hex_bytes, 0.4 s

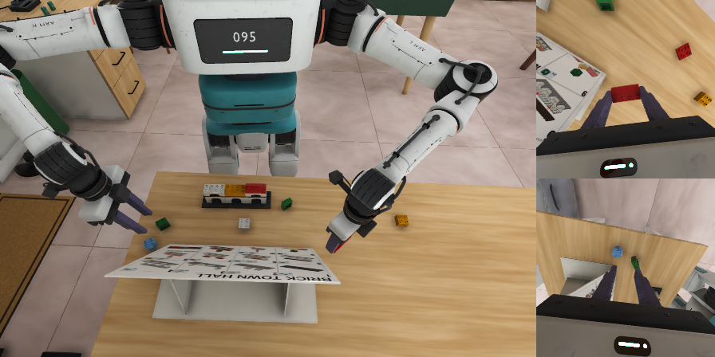R -329 632 288, 20 98 0, 1 0 100, 41. L 199 664 250, 0 100 -1, 77 0 64, 62. Base. Camera 741, 1 83 56, 100 -1 0

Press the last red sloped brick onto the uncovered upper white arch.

800800800800800800AD2B8B6485C97F680A9E2972800800800
